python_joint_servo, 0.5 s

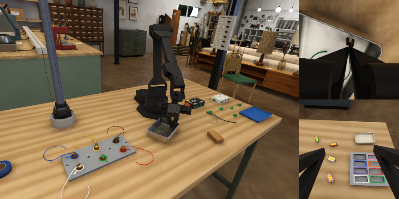R joints -23 -63 154 37 42 129, 283 -476 197, 82 9 -56, 16 -98 8, 66. L joints 10 -18 150 2 44 -34, 256 432 27, 6 -3 -100, 67 74 2, 2. Camera 754 -23 470, -76 49 -43, 50 86 8
right.servo_j([-0.403, -1.097, 2.691, 0.637, 0.741, 2.244])
right.gripper.move(0.066)
left.servo_j([0.173, -0.308, 2.617, 0.027, 0.773, -0.586])
left.gripper.move(0.002)

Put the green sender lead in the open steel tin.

left.servo_j([0.176, -0.286, 2.630, 0.027, 0.737, -0.584])
left.gripper.move(0.017)
